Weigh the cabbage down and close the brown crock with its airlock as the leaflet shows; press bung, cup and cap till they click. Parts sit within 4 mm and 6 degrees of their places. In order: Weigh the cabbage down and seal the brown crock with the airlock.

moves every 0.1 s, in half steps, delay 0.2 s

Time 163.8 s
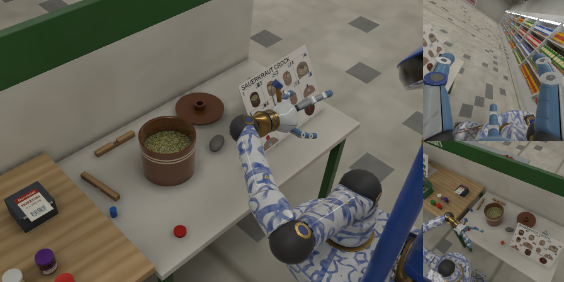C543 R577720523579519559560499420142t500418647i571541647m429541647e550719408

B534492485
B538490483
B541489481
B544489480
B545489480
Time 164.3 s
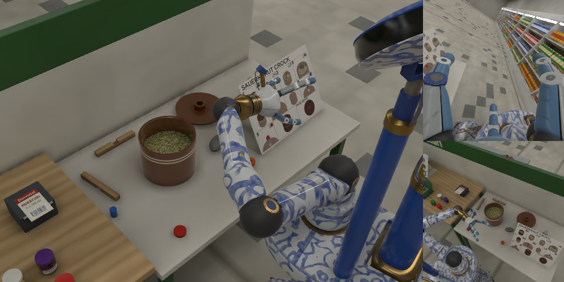C543 R567720540582519554555499416142t500418647i571541647m429541647e533719428

B547488479
B547488479
B547488479
B546488479
B545489479
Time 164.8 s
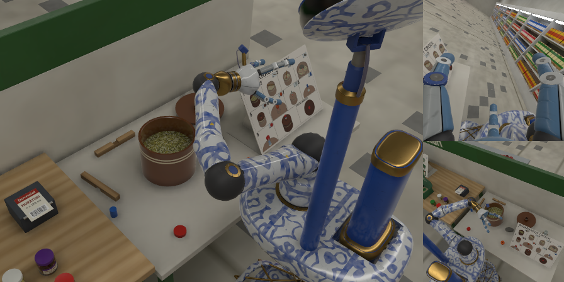C543 R555720564586519547548499412142t500418647i571541647m429541647e513719454

B543490480
B541490482
B538490483
B534491485
B530493487
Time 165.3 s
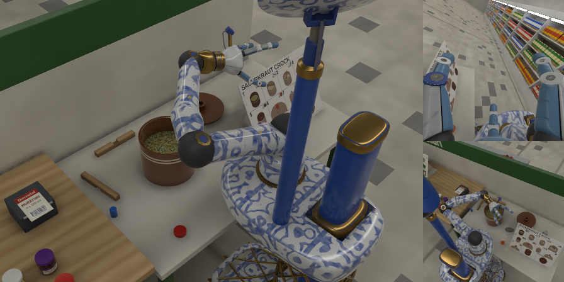C543 R547720586590519540541498409142t500418647i571541647m429541647e497719479

B525494488
B520495491
B515497493
B510498495
hold
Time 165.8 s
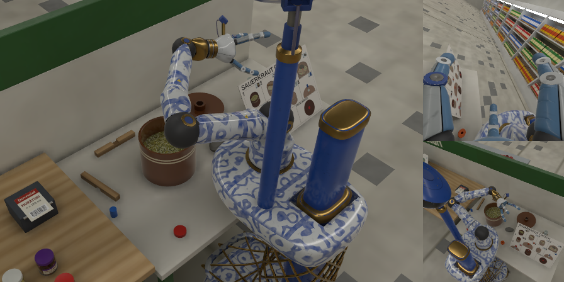C543 R543720599591519536537498407142t500418647i571541647m429541647e488719494

hold
hold
hold
hold
hold
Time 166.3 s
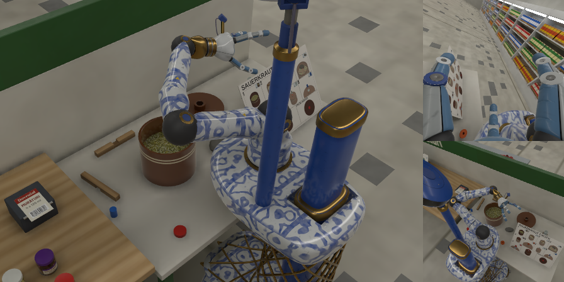C543 R543720599591519536537498407142t500418647i571541647m429541647e488719495

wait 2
R502500498498500502500
R507500495494500503500
R509502491489498505500e519466491
R512502489485498506500e528452490
R516504486481498507500e536444491
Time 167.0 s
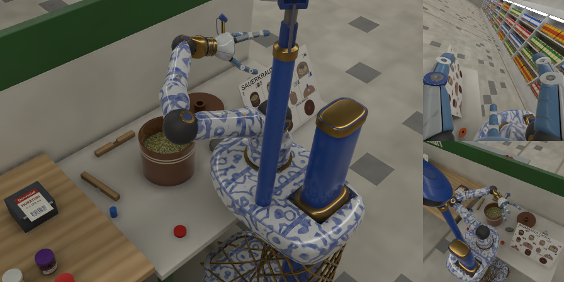C543 R544720598590523536538495408142t500418647i571541647m429541647e490715494

R520508487477498509500e542438492
R522512485473496508500e549430495
R524514485469494508500e559422500
R526518485465492507500e568418507
R528524488458492508500e576414519
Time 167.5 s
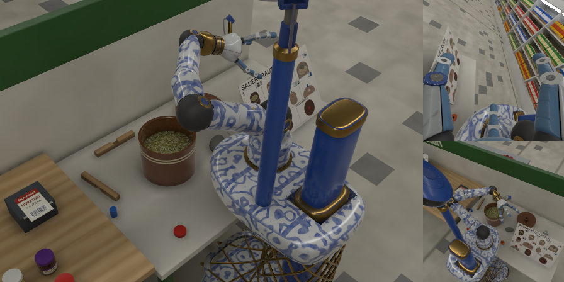C543 R548723594587536533542479412142t500418647i571541647m429541647e503697492

R528530490455488508500e582414531
R523536495453482506500e589416540
R507542505448472509500e598420552
R479548519447458517500e606426563
R439548536454442526500e604440565
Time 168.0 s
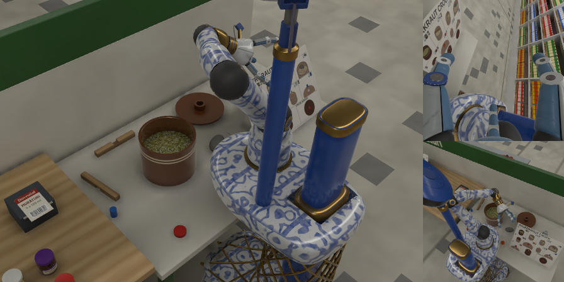C543 R554733592578557525558447439142t500418647i571541647m429541647e527674501

R399542545465432536500e589456557
R369530543474430543500e574470552
R350518536482430546500e560478551
R341508527486428544500e548484551
R340498517490430541500e535488553
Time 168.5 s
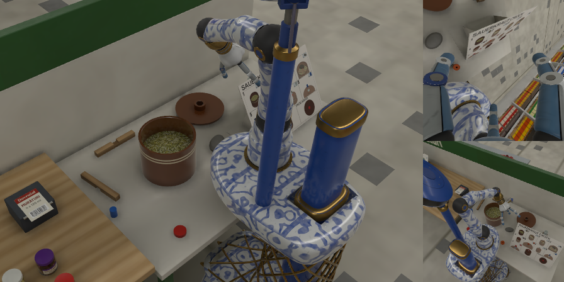C543 R529744602540583537590457497142t500418647i571541647m429541647e550662518

R341494509493434539500e523492556
R345490499495438536500e509494554
R352488492499442534500e497496550
R358486487504446531500e490498545
R369486482506452527500e481502538
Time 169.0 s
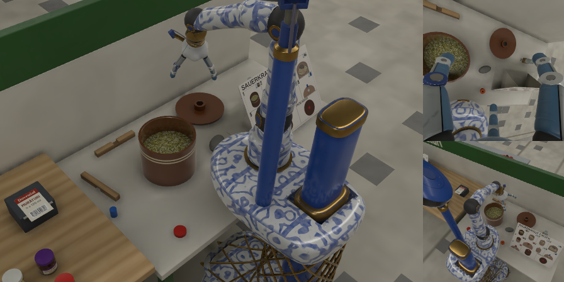C543 R484744605486591538582489556142t500418647i571541647m429541647e553659535

R378486477507456525500e476502531
R390486475509460523500e472502524
R401488474511466522500e471504518
R409488473511470520500e470506512
R423488475512474516500e471506508
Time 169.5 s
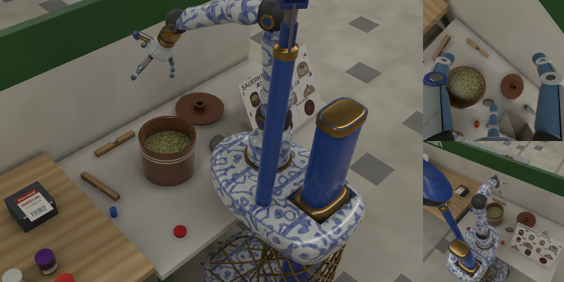C543 R447742598451582530550498587142t500418647i571541647m429541647e545660544

R435488477512478514500e475504503
R446490479511482512500e478504501
R458490482509486509500e484504500
R469492488507490509500e488502498
R479496491
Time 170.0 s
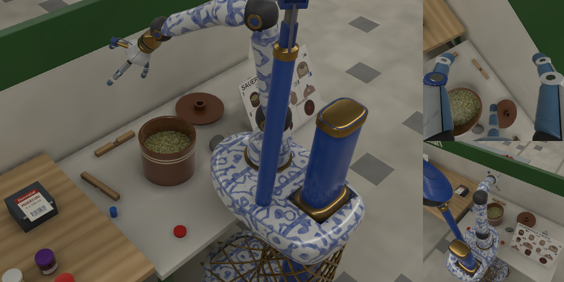C543 R430740592439574527532493594142t500418647i571541647m429541647e538662546

R491498495502498502500
hold
hold
hold
hold
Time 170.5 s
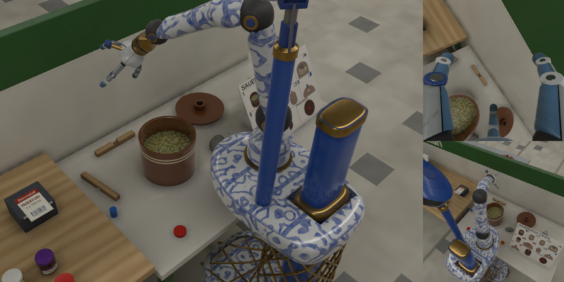C543 R427739591436572527530492595142t500418647i571541647m429541647e536662545

R500476500498500498500t500505500i496498500m504498500
R500450500497500494500t500511500i491495500m509495500
R498428500493498491500t500511500i490494500m510494500
R496416501493498489500t500510500i491495500m509495500
R494418501493500489500t500507500i491495500m509495500
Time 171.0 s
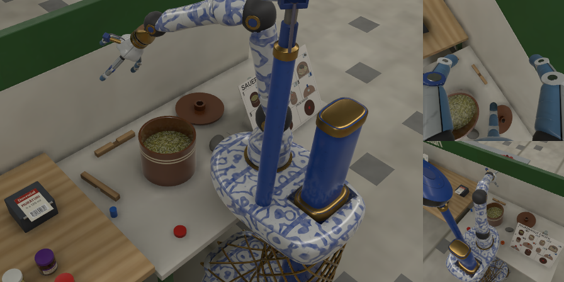C543 R427730590439575524529493595128t500428647i562536647m438536647e538662545

R490434499493500489500t500505500i491495500m509495500
R484482496495500491500t500505500i491495500m509495500
R478532495495500491500t500506500i491495500m509494500
R478568495493498489500t500507500i491494500m509494500
R482586498494498487500t500508500i490494500m510494500
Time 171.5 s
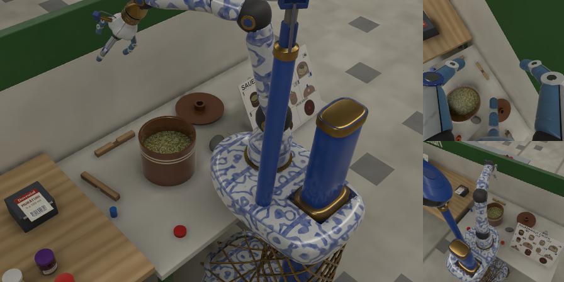C543 R423722590447583519528496596098t500439647i548528647m452528647e533663547

R484594500494500487500t500508500i490494500m510495500
R484598498492500487500t500508500i490494500m510494500
R486598500492498487500t500508500i489494500m511494500
R488596502494498487500t500508500i495497500m505497500
R487596504494500487500t500511500i495497500m505497500
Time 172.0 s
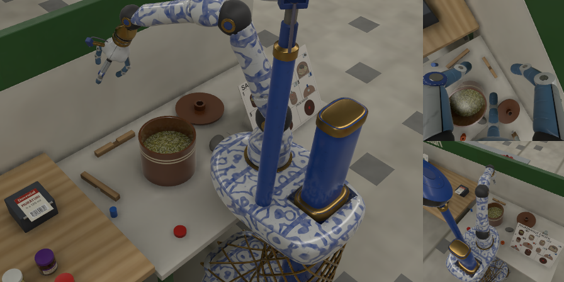C543 R419747589458590513527499596070t500451647i535520647m465520647e519669552

R487598504492500487500t500512500
R489598507492500487500t500504499i493496498m507496498
R491596507491498489500t500515496i479488492m521488492
R491598507493498489500t500503499i497499499m503499499
R490598511494500487500t500501501i506503502m494503502
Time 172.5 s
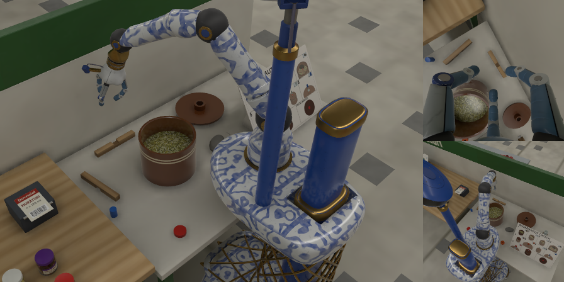C543 R416777591471596505526503596035t500468645i519511643m481511643e504681559

R492598511492500487500
R494598511492500487500
R492596513494498487500
R492596513494498487500i501501500m499501500
R494590513493500489500
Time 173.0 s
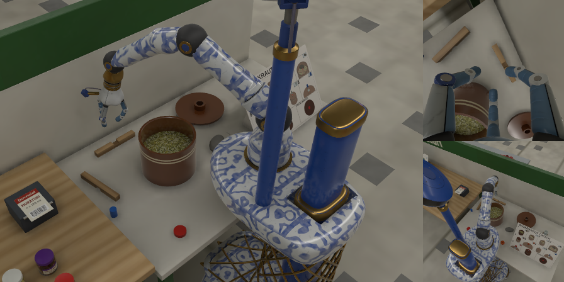C543 R414802593483599498526506596051t500466647i529516647m471516647e490700566

R496580512493500491500
R497562508495500493500
R497542506499500496500
R499522504500500498500
hold
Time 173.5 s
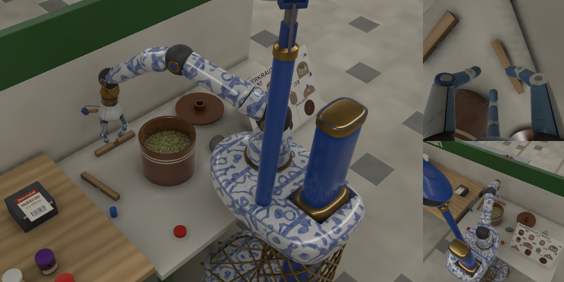C543 R413822596492599493527509596052t500466647i529517647m470517647e483719571

hold
hold
hold
R492516511
R485534520
R485546522
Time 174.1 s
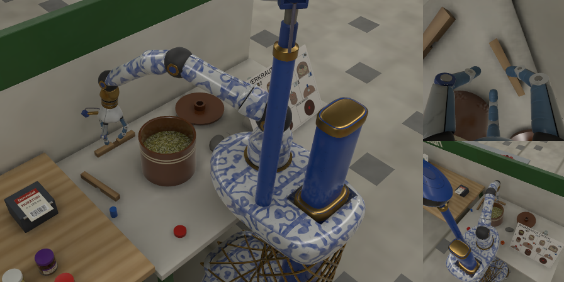C543 R413823596492599493527509596052t500466647i530517647m470517647e482722572

R486548516
R491544509
R494538501
R496532497
R498528498
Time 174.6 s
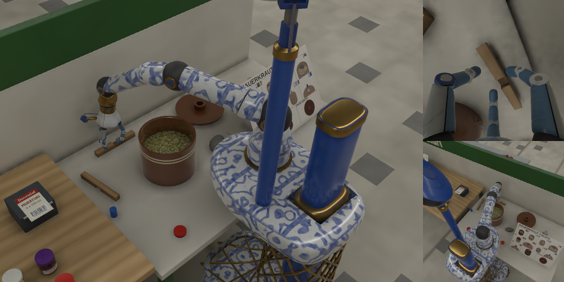C543 R410835601493599493527509596052t500466647i530517647m470517647e480737574

R498518498
R498504500
hold
Rt500503500i497498500m503499500
Rt500509500i492496500m508496500
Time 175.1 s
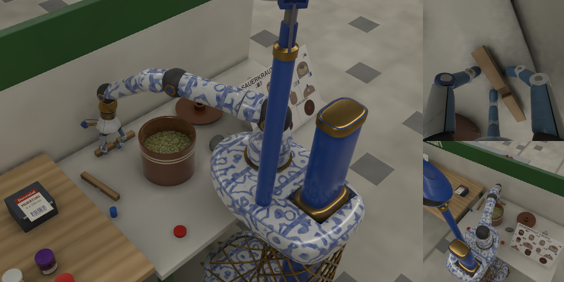C543 R409840600492599493527509596052t500466647i530517647m470517647e480741573

Rt500505500i497498500m503498500
Rt500505498i494496498m506496498
Rt500502500i498499500m502499500
Rt500504500i496498500m504498500
Rm503498501
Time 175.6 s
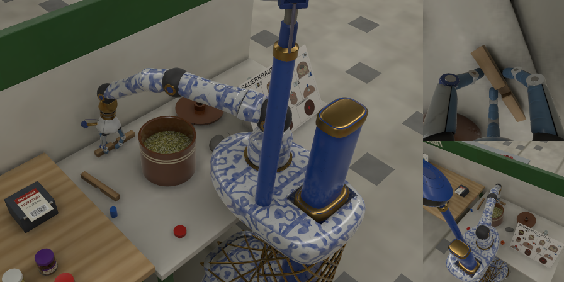C543 R409840600492599493527509596037t500473646i523513646m477513646e480740573

Rt500501500i499500500m500499500
Rt500504499i495497498m505497498
Rt500503499i496498498m504498498
hold
Ri496497499
Ri495497499
Rt500502499
Rt500503499i495497498m503500499
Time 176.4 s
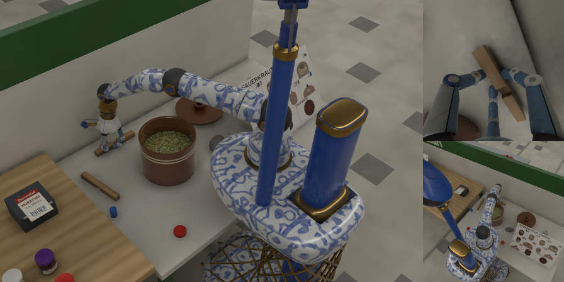C543 R409840600492599493527509596029t500477646i520512646m481510645e480741573

hold
hold
R502476500i494496497
R502452498m504500499
R503436496
R505428491i493495497
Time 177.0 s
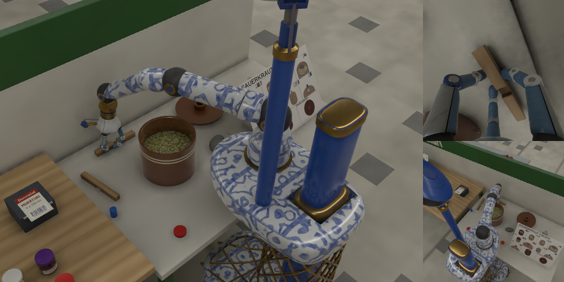C543 R409837600492599493527509596028t500478646i520512646m481510645e480735573

R510416485t500503499m504500499
R515406482
R521406481
R527412477m504501499
R534420476
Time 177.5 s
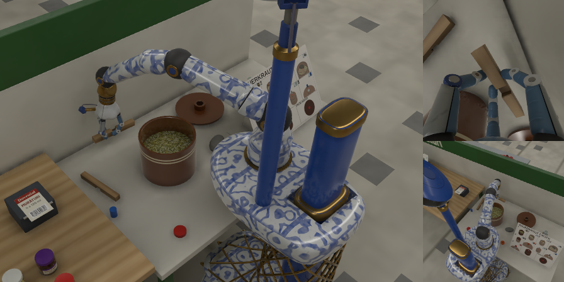C543 R412815597491599493527509596027t500479646i520512646m482510645e484713570

R539430477
R548442476e542430488
R554450473e546434488
R558460474
R562472472500502498500
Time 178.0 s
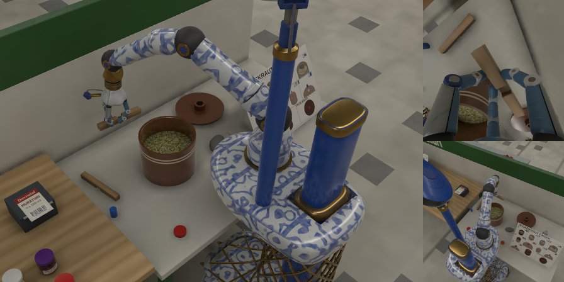C543 R423795590491599493527509596027t500479646i520512646m482510645e496692565

R573482470
R583490467
R589496466
R594500464
R589500468
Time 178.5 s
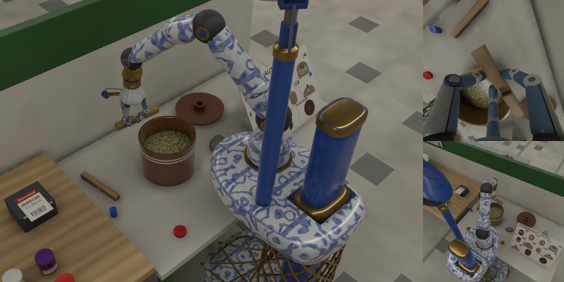C543 R442790581491599494528508596027t500479646i520512646m482510645e510677559

R581500471m504502500
R562500478
R542500486
R523502493i493496497m504498498
R506500497
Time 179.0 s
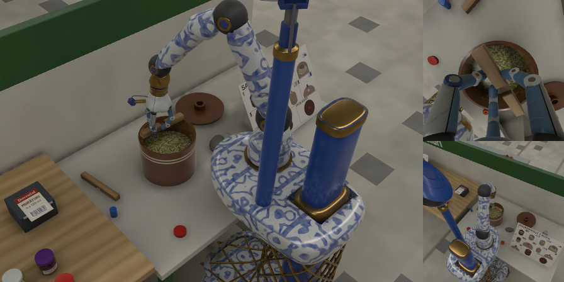C543 R463790573491599494528509596028t500479645i520512646m482510646e522669555

hold
hold
Rm504500499
Rm504501499
hold
hold
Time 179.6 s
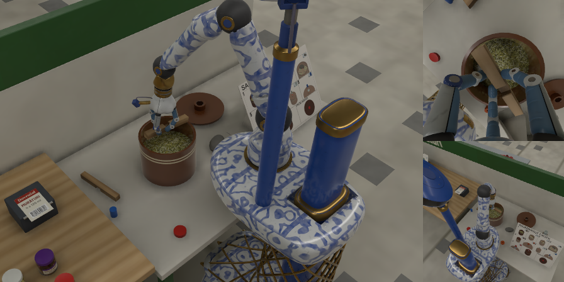C543 R465790573492599493528509596027t500479645i520512646m482509645e522669554

R500518498i493495497
R499538496
R498548498m504501499
R500552500
R502554500
R500552500
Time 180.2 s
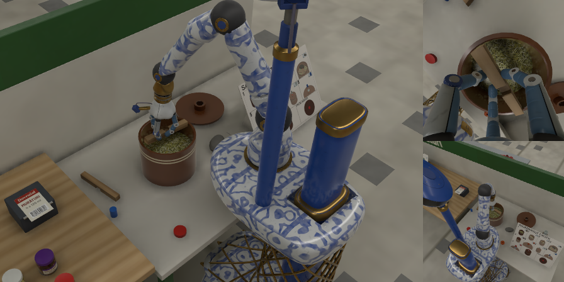C543 R465800572492599493528509596027t500479645i521512646m482509645e515673558

R500548500
R500544500
R500536500
R500524500
R500512500t500503499m503502499
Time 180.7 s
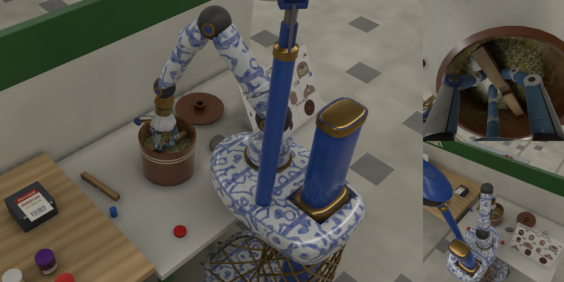C543 R465812572492599493528509596027t500479645i521512646m483509645e507680562

hold
hold
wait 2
R502500500t500501500i497497499m502501500
Rt500499500i499500500m500499500
Ri501500500m499501500
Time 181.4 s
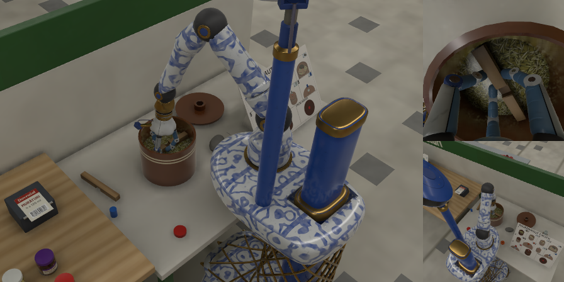C543 R465815572492599493528509596027t500479646i521512646m483509645e506681563

Rt500498500i501501500m498501500
Rt500498500i502501500m498502500
Rt500497500i502501499m497502500
Rt500497500i503502499m497502500
Rt500496500i501501500m496503501
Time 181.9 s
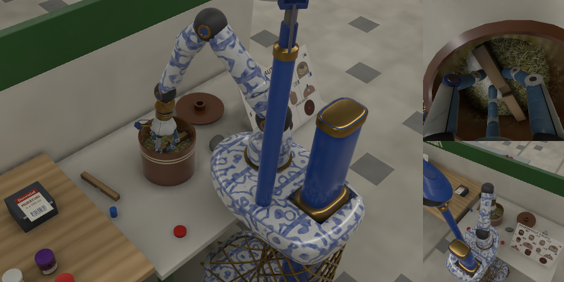C543 R465815572492599493528509596032t500477646i523513647m480510645e506681563

Ri501501500m497503501
Rt500497501m497503502
R500488500t500493501i504503500m494504501
R500466498m494504501
R498446498500500502500
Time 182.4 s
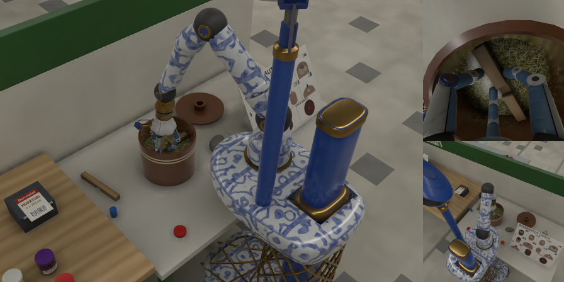C543 R465813572492599493528509596045t500469647i527515646m474515647e507680562

R498432498501502504500i502501500
R490430497501504508500
R477438491502506514500
R463450487504508519500
R450458479503510523500
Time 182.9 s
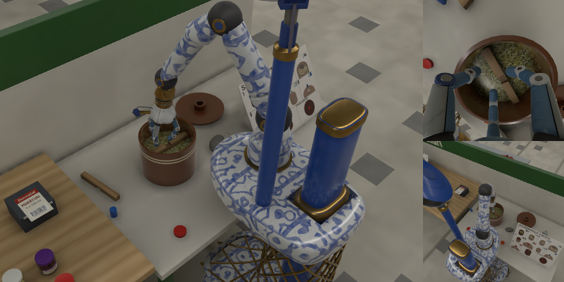C543 R462797571484599495530509595051t500466647i529517646m471517647e519671556

R437468475502510527500
R427480472502508529500
R418490469499508524500
R412496468495510520500
R412506468492510513500
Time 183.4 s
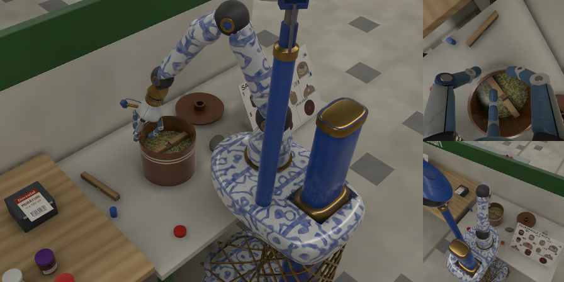C543 R443789564463593499535515592052t500466647i529517646m471517647e519670552

R416516468491510505500
R423528473492508497500
R433538477491508489500
R444546480492508483500
R454552484493508481500
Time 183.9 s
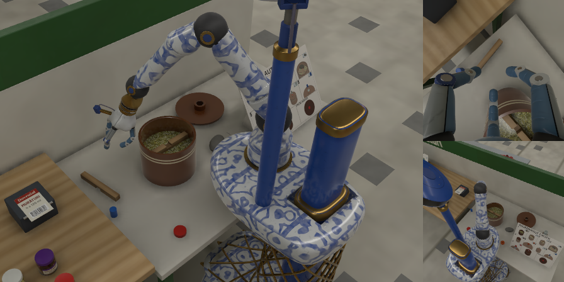C543 R421795556462592496543522587052t500466647i529517646m471517647e503680548

R463558487493508479500
R471562492495508477500e440570496
R477566493497508477500e446574499
R482572496495508477500e450580495
R490566497496508481500e460572497
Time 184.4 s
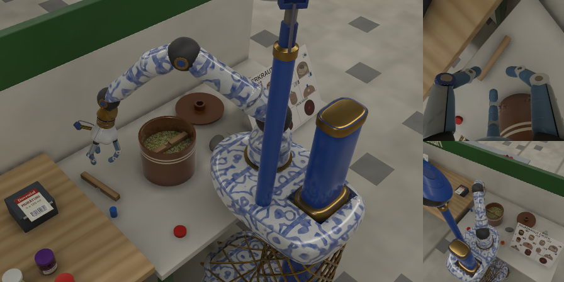C543 R412811553483598492554516582052t500466647i529517646m471517647e485699545

R494552499497506490500e476552501
R498532500499504496500
R500512500
hold
hold
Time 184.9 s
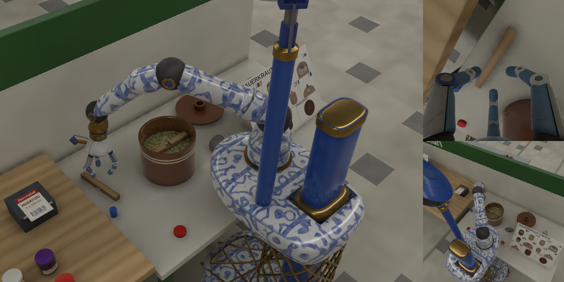C543 R410823552493599490560512579052t500466647i529517646m471517647e479712545

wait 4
R500498502
hold
hold
hold
R498524498
R497548495
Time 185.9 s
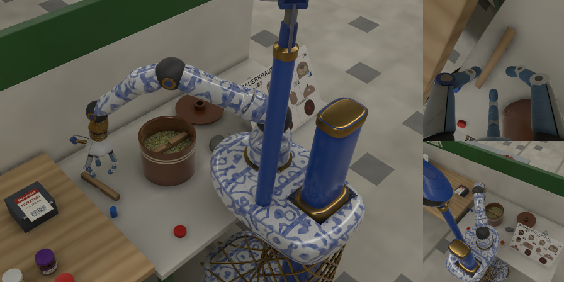C543 R410823553492599490560512579052t500466647i529517646m471517647e479711545

R497558495
R497556495
R499548496
R499534496
R498518498
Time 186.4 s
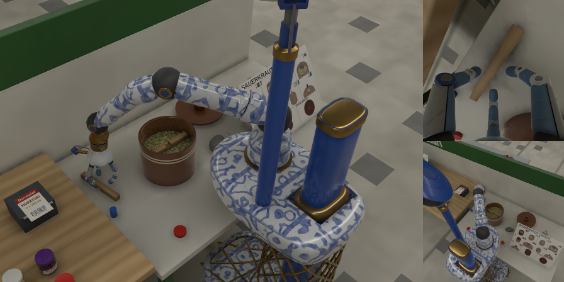C543 R409837552493599490560512579052t500466647i529517646m471517647e475722545

hold
hold
Rt500503500i498499500m503498500
Rt500509500i493496500m508496500
Rt500511500i490494500m510494500
Rt500503499i496498499m505497498
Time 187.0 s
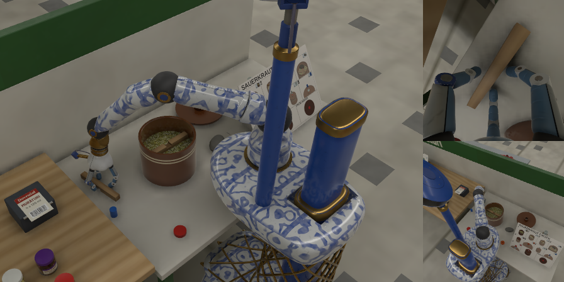C543 R409840551492599490560512579049t500468647i529516646m472516647e475724545

Rt500501500i499500500m502499500
Ri497498500m502499500
Rt500504499i496498499m504498499
Rt500505498i494497498m506497498
Rt500505498i496497498m505497498
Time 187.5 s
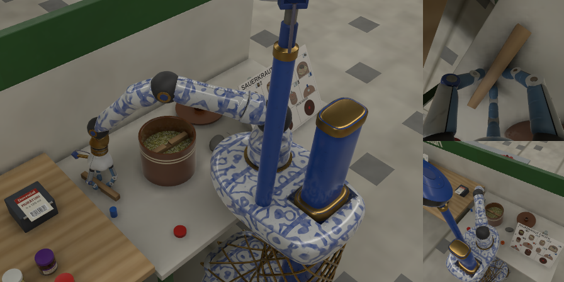C543 R409840551492599490560512579033t500475647i521512646m480512647e475724545

hold
Rt500504499m502497499
hold
Rm501497499
hold
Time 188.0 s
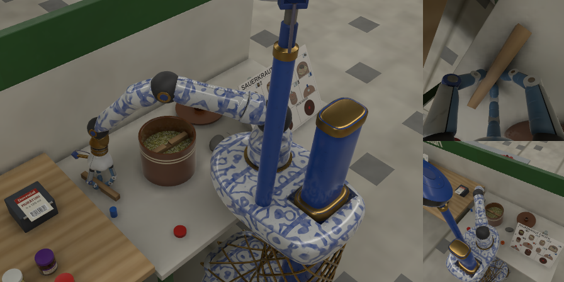C543 R409840551492599490560512579027t500476646i518511645m484511645e475724545

hold
R502476500
R504452501
R510432501502502500500
R516420504502504498500
R523412507500504498500
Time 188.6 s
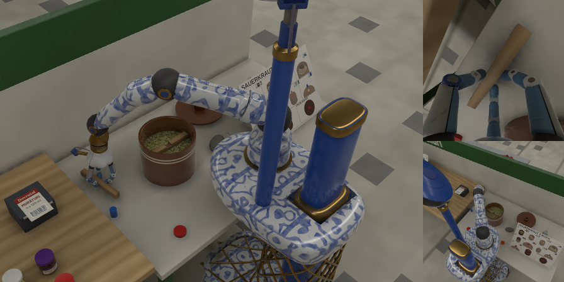C543 R410833551492599490560513579027t500476646i518511645m484511645e477716544

R529408510500504498500
R533410513500504498500
R538414515500504498500
R546422520500504498500t500505499i500497500
R551432523500504498500
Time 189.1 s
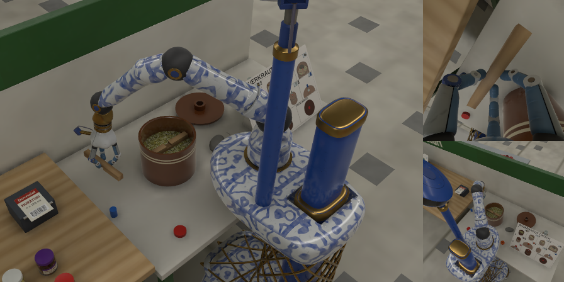C543 R417809554491599492563512577027t500476646i518511645m484511645e487695543

R555442526500504498500
R561450528500504498500t500504498i498498499
R564462531501504496500
R568472534501504496500
R575480539500504498500
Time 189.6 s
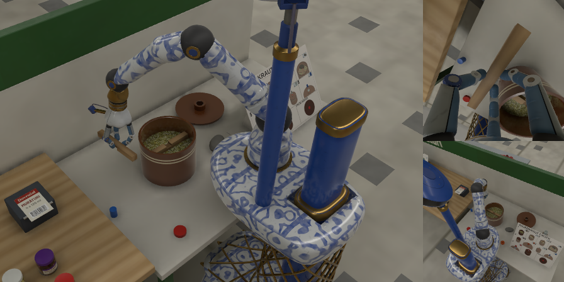C543 R432792561491599493566511574027t500476646i518511645m484511645e501680545

R583488542500506498500
R589494544500506498500
R591498547500504498500
R587504544500504498500
R577510539502504498500
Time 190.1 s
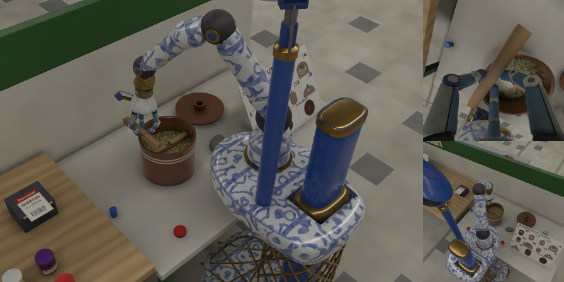C543 R454788572491599494570511571027t500476646i517511645m484511645e516671548

R555518528502504498500
R534522519
R515516508
R504506503500500498500
hold
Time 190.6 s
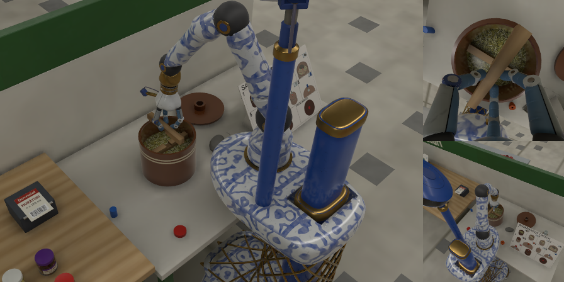C543 R470792580491599495572510569027t500476646i517512645m484511645e520669551

R500498500
hold
hold
hold
R500518500500500498500
R500536500502500498500
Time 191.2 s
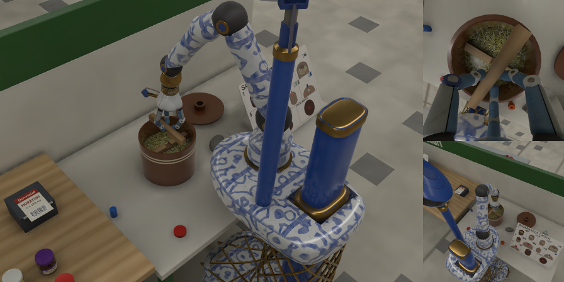C543 R470793580492600495572509569027t500476646i517512645m484511645e520669551

R500546502
R502546500
R502546500
R500542500500500500500
R500532500
